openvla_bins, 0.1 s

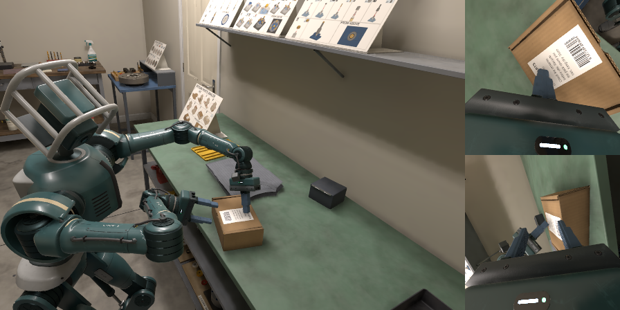R -73 200 1021, 92 24 29, -34 86 38, 60. L 53 205 1114, 7 100 2, -80 5 59, 0. Base. Camera 781, 4 -89 -45

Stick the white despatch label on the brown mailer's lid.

127 128 119 128 128 128 139 119 128 126 128 128 128 0 128 128 128
